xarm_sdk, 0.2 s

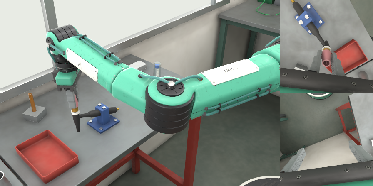R 577 2 311, 0 0 -100, 0 100 0, 110. L 454 746 150, 0 0 -100, -81 58 0, 24. Camera -322 984 698, 71 -44 -55, -54 -84 -2
right.set_servo_cartesian([577.5, 1.9, 310.5, -179.9, -0.1, 180.0])
right.set_gripper_position(850)
left.set_servo_cartesian([453.8, 746.2, 149.6, -180.0, 0.0, -125.6])
left.set_gripper_position(183)

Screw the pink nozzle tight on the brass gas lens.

right.set_servo_cartesian([577.7, 1.6, 310.5, -180.0, -0.1, 180.0])
left.set_servo_cartesian([454.3, 746.4, 149.2, -179.9, 0.2, -151.1])
left.set_gripper_position(133)
